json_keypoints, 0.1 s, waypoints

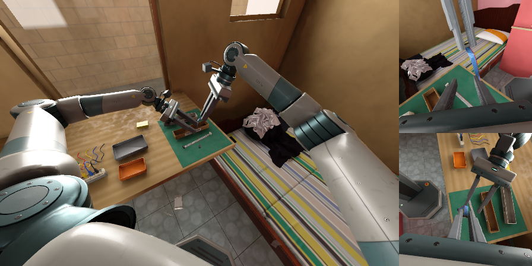R 572 219 224, -22 33 -92, 82 57 1, 17. L 575 270 136, 22 -78 -59, -96 -28 0, 48. Camera 130 38 591, 64 30 -70, 42 -91 0
{"right": {"points": [599.2, 178.8, 334.4, 557.3, 208.1, 224.3, 587.5, 229.1, 224.5]}, "left": {"points": [548.1, 363.2, 206.5, 542.1, 260.7, 135.6, 607.5, 279.5, 135.5]}}

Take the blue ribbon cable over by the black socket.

{"right": {"points": [602.0, 168.8, 356.2, 563.3, 203.2, 246.5, 593.1, 220.2, 246.7]}, "left": {"points": [548.3, 362.9, 206.3, 542.2, 260.5, 135.5, 607.6, 279.3, 135.4]}}
